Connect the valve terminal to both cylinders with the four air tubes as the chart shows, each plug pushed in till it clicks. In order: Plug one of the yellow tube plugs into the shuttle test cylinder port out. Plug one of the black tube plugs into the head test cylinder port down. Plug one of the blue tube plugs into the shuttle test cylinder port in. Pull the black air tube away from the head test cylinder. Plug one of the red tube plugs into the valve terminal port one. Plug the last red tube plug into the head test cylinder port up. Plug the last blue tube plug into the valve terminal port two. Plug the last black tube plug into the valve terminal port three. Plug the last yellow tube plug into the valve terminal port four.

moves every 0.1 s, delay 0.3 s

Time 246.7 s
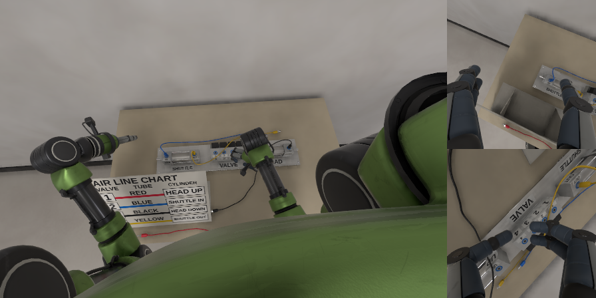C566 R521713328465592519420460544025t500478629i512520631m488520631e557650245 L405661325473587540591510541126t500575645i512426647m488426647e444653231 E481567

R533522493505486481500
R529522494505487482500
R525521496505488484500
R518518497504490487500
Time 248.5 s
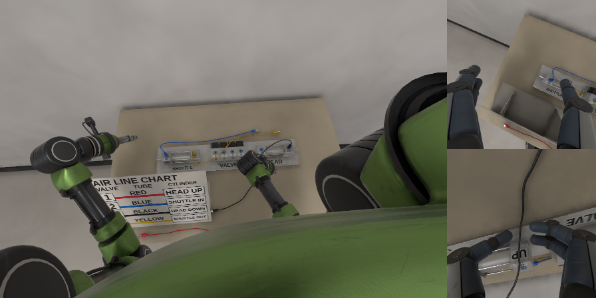C566 R542732325499597524401496513025t500478629i512520631m488520631e562649241 L405661325473587540591510541126t500575645i512426647m488426647e444653231 E481567

R501510499t500505500i500495500m500495500
R500505499t500505500
Rt500502499i500498499m500498499
Rt500506497i500496498m500496498
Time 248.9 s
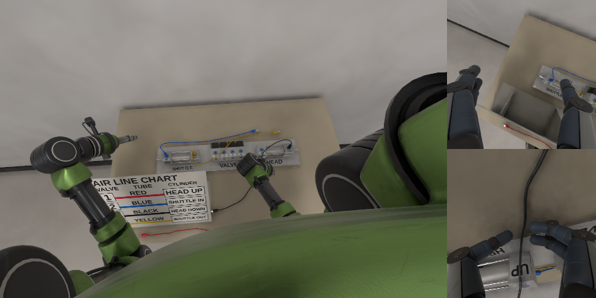C566 R542739326499597524401496513022t500480629i512518631m488518631e561649244 L405661325473587540591510541126t500575645i512426647m488426647e444653231 E481567

Rt500501500i500499500m500499500
Rt500504501i500496501m500496501
Rt500503502i500496501m500496501
Rt500504501
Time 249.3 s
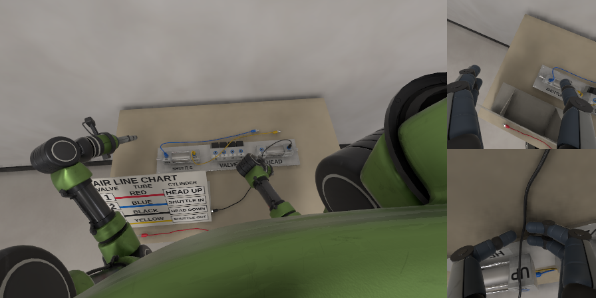C566 R542740326499597524401496513011t500486628i512514629m488514629e560650244 L405661325473587540591510541126t500575645i512426647m488426647e444653231 E481567

Rt500505500i500495500m500495500
Rt500505500i500495500m500495500
Rt500505500i500495500m500495500
R505499499498503498500t500505500i500495500m500495500
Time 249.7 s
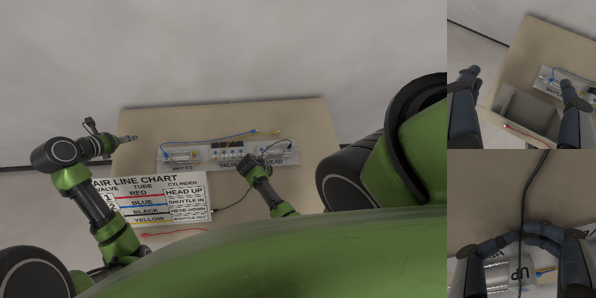C566 R542740326499597524401496513005t500489630i512511631m488510630e560650244 L405661325473587540591510541126t500575645i512426647m488426647e444653231 E481567

R513498498494508496500t500501499i500494499m500494499
R520497498492512494500i500493499m500493499
R523497498491513493500t500503498i500498498m500498498
R523497498491512494500t500510494i500495496m500495496
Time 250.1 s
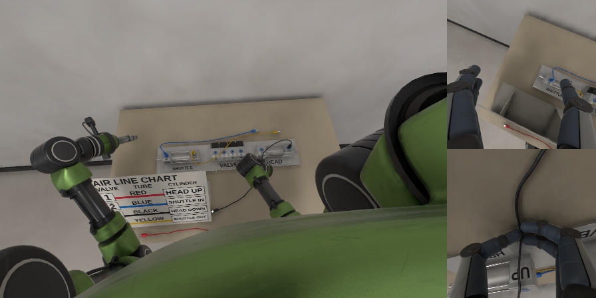C566 R542740326500597524401497514000t500492631i512507632m488507632e560650244 L405661325473587540591510541126t500575645i512426647m488426647e444653231 E481567

R522498498491511494500t500516490i500491493m500491493
R522498497491512495500t500518486i500487491m500488491
R524498497491512495500t500516488i500488492m500488492
R526498497491512495500
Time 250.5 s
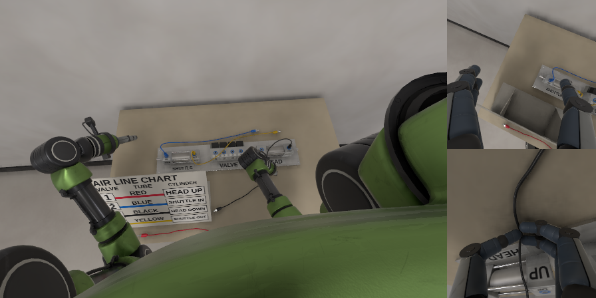C566 R550739325510599512404506528000t500492630i512505631m488505631e556651249 L405661325473587540591510541126t500575645i512426647m488426647e444653231 E481567

R526498498491512495500
R527498497491512496500
R528498497492512496500
R530498496492512497500
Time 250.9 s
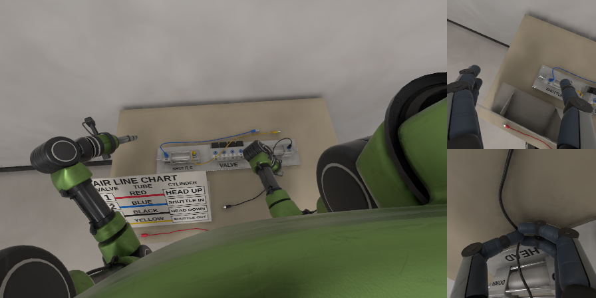C566 R557739324515599503408513538000t500495628i512504630m488504630e553652252 L405661325473587540591510541126t500575645i512426647m488426647e444653231 E481567

R530498497493511497500
R536498496493513498500i500490494
R546499496493515498500
R556499494494517499500
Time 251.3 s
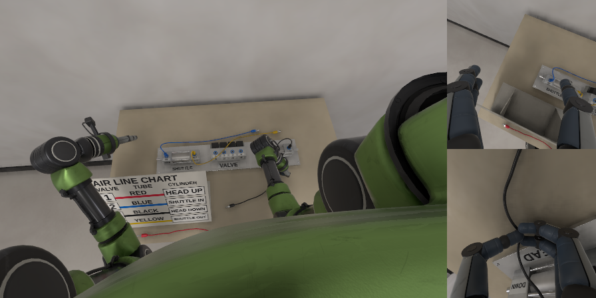C566 R566739323518598491415520548000t500495628i512504629m488504630e551652257 L405661325473587540591510541126t500575645i512426647m488426647e444653231 E481567

R563499493496517499500
R566499492499516500500
R567500492504514501500
R566501491508511501500
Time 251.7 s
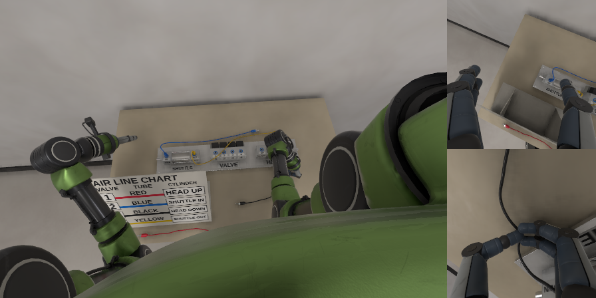C566 R583738322516597481425525561000t500495628i512504629m488504630e549653265 L406661325473587540591510541126t500575645i512426647m488426647e444653231 E481567

R564501492512509501500
R561501491515506500500
R558501492518504500500
R554502492520502499500
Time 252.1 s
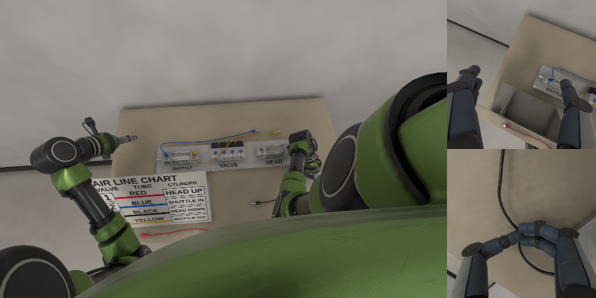C566 R600739320512598483433521571000t500495628i512504629m488504630e551653269 L405661325473587540591510541126t500575645i512426647m488426647e444653231 E481567

R549502493521500499500
R543502493521498499500
R536503494519497499500
R525502495515497499500t500511492i500492495m500492495
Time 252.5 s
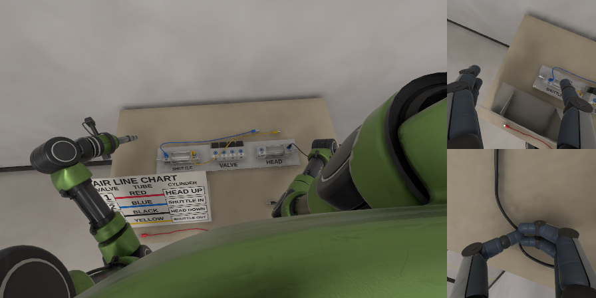C566 R620740318510599503437504577000t500495628i512504629m488504630e552653268 L405661325473587540591510541126t500575645i512426647m488426647e444653231 E481567

R511499497510498499500t500500496i500502498m500501498
R502494498t500494500i500507500m500506500
R498489498t500482502i500513501m500513501
R498485498t500489503i500510503m500509502
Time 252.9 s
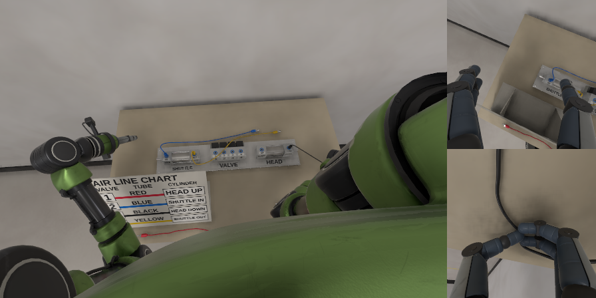C566 R630740317510597521434491575000t500495628i512504629m488505629e551653267 L405661325473587540591510541126t500575645i512426647m488426647e444653231 E481567

R499483499t500485502i500514502m500516501
R499480500t500495501i500507501m500510501
R500476500t500489500i500513500m500515500
R500469500t500484507i500517507m500516507
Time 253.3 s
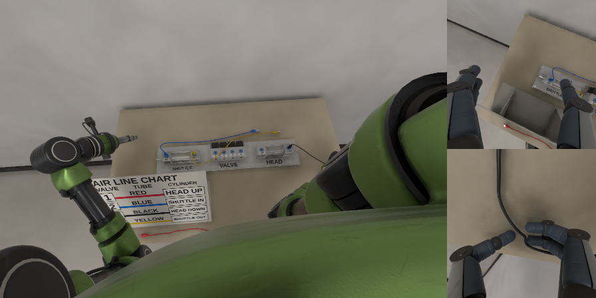C566 R629737317511597523434490574016t500482629i512515630m488515630e549653265 L405661325473587540591510541126t500575645i512426647m488426647e444653231 E481567

R500460499t500479515i500523515m500520515
R500455499t500477514i500524514m500522514
R500453499
R500462499t500491503
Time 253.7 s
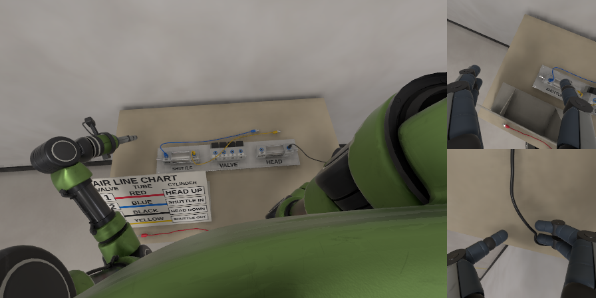C566 R629728317511597523434489574057t500463637i512536639m488538638e547653263 L405661325473587540591510541126t500575645i512426647m488426647e444653231 E481567

R499476499
Rt500499500
R500496499
hold
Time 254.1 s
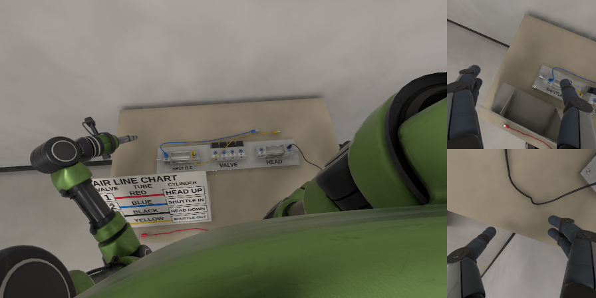C566 R629716317511597523434490574087t500447646i512552646m488552646e545653262 L405661325473587540591510541126t500575645i512426647m488426647e444653231 E481567

hold
hold
hold
hold
hold
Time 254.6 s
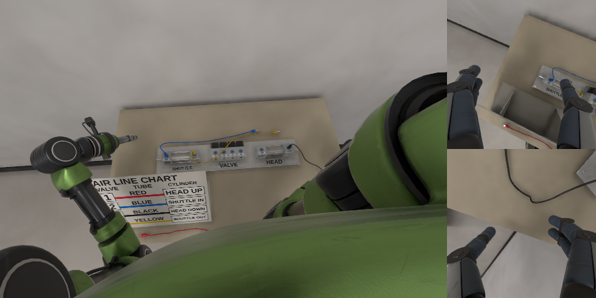C566 R629714317511597523434489574088t500447645i512552646m488553646e545653262 L405661325473587540591510541126t500575645i512426647m488426647e444653231 E481567

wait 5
R495496502500499500500t500504500i500496500m500495500 L513500496501500497500t500496500i500504500m500504500
R490492505500498500500i500497500m500497500 L527500494502499494500t500491500i500509500m500509500
R483486509501497500500t500513500i500490500m500490500 L545500490503498490500t500488500i500512500m500512500
R479483512501496500500t500506499i500493499m500494499 L558499487504498487500t500489500i500511500m500511500
R476480514502496501500t500505497i500495498m500494498 L565499484504498484500t500489500i500511500m500511500
R474479516502495501500t500504493i500495493m500494493 L568500481505499482500t500489500i500511500m500511500
R472478517502495501500t500504493i500496493m500495493 L567500478505499480500t500489500i500511500m500511500
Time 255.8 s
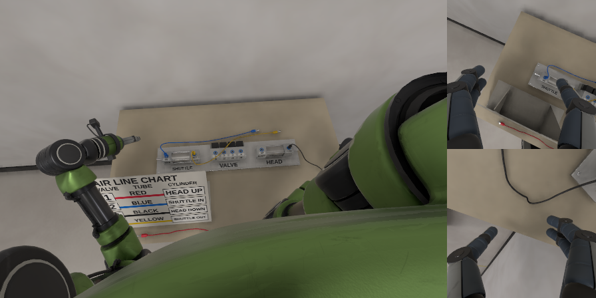C566 R627713318510597523433490573078t500452645i512548646m488548646e544653261 L412661324476588541591505542115t500567646i512435647m488435647e446653227 E481567

R471478518501495501500t500507489i500492489m500492489 L566501473506499478500t500489500i500511500m500511500
R470479519501494501500t500506495i500497498m500497498 L563502468506499477500t500489496i500511495m500511495
R469481519502494501500t500507498i500495499m500495499 L561504463506499476500t500489491i500511491m500511491
R468484518502494501500t500505496i500495495m500495495 L557509459505498478500t500487485i500513485m500513485
